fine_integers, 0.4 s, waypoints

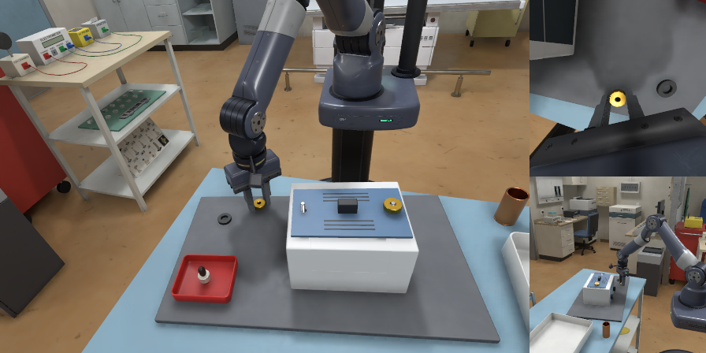R 525 -202 831, -1 0 -100, 64 -77 -1, 29. Base. Camera 1026 -7 1345, -73 -25 -63, -23 97 -12
52546,-20235,83125,-29459,-10723,62,2895,0,0,0

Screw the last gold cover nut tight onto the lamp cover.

53613,-19025,95454,-27155,-15699,65,2325,-1,7,0
